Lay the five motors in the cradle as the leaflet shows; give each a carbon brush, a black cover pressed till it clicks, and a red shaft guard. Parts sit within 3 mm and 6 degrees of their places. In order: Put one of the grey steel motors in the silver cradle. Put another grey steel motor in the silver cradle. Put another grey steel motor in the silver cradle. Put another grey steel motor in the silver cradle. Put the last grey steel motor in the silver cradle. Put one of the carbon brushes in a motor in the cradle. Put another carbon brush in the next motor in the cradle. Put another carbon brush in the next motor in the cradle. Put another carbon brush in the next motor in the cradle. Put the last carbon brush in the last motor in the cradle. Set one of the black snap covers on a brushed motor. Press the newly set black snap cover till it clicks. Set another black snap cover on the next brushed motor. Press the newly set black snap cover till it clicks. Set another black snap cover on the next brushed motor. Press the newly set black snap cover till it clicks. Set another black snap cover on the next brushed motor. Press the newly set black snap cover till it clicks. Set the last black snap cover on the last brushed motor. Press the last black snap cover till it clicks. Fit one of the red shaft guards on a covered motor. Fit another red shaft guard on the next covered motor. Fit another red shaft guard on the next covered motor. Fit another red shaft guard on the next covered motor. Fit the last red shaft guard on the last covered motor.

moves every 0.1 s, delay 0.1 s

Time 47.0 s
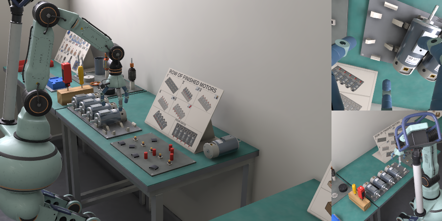C521 R446692773500600500464500593108t500438647i554531647m446531647e379582745

B501463501
B500462501
B500461501
B500461501
B501462500
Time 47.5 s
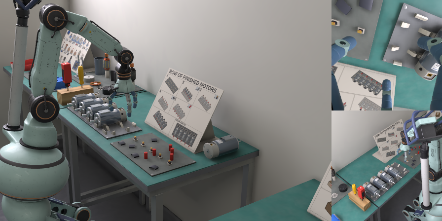C521 R458692755500600500463500593108t500438647i554531647m446531647e390582728

B501463500
B500463501
B500464501
B500465501
B501466501
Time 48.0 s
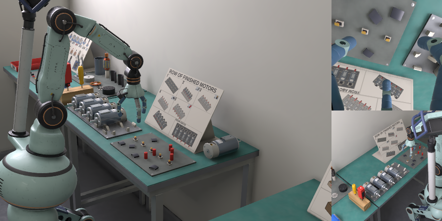C521 R469692739500600500463500593108t500438647i554531647m446531647e401582711

B501469500
B500471500
B500475501
B500477501
B500480500
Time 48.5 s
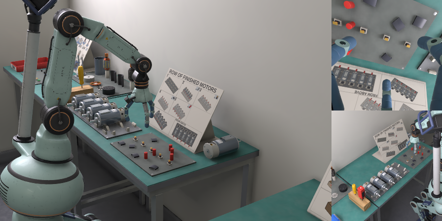C521 R477692727500600500463500593108t500438647i554531647m446531647e410582699

B500483500
B500486500
B500490500
B500493500
hold
